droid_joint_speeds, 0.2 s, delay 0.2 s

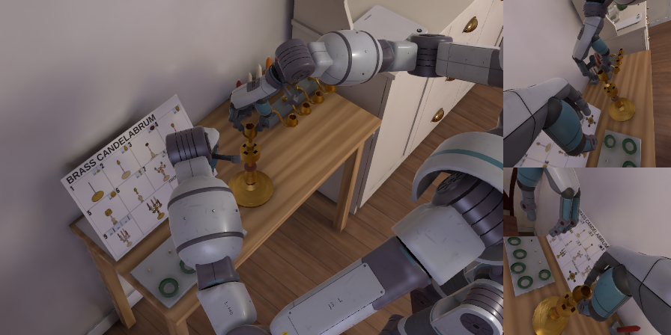R joints 65 23 -61 106 42 -78 30, 654 100 281, -1 0 -100, 79 61 -1, 18, tips 22 30 153, 25 81 154, 9 56 87. L joints 42 57 -26 112 77 -72 -15, 616 291 309, 0 -1 -100, -65 76 0, 44, tips 21 -26 153, 30 -90 154, 6 -90 154. Torso joints 549. Base. Camera -68 888 1485, 41 -45 -79, -75 -67 -1

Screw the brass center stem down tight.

[0.00, 0.00, 0.00, 0.01, 0.00, 0.00, 0.00, 0.97, -0.022, 0.031, 0.001, 0.019, -0.028, 0.001, 0.000, 0.000, 0.000, 0.00, 0.00, 0.00, 0.01, 0.00, 0.00, 0.00, 0.63, 0.000, 0.000, 0.000, 0.000, 0.000, 0.000, 0.000, 0.000, 0.000, 0.000, 0.000, 0.000, 0.00]
